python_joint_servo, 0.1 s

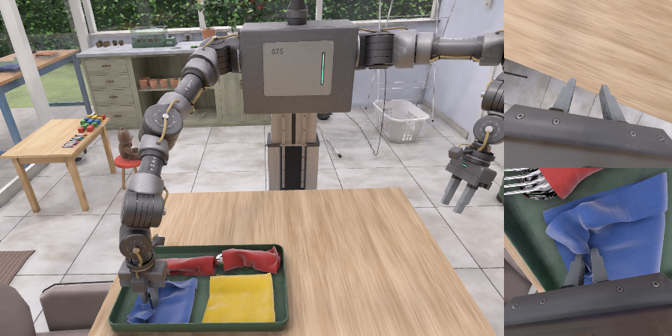R joints 74 21 -121 31 -56 21 -69, 632 -397 20, 0 -1 -100, 0 100 -1, 13. L joints 105 70 -124 114 -49 4 -128, 457 394 201, 18 -33 -93, -97 -19 -12, 41. Torso joints 798. Base. Camera 1267 -65 756, -88 -7 -48, -6 100 -4
right.servo_j([1.294, 0.363, -2.110, 0.546, -0.984, 0.363, -1.204])
right.gripper.move(0.013)
left.servo_j([1.836, 1.229, -2.159, 1.994, -0.864, 0.071, -2.237])
left.gripper.move(0.041)
torso.move(0.798)
base.move(0.000, 0.000, 0.000)

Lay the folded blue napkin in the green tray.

right.servo_j([1.289, 0.364, -2.117, 0.534, -0.978, 0.373, -1.210])
right.gripper.move(0.019)
left.servo_j([1.837, 1.228, -2.159, 1.994, -0.864, 0.071, -2.236])
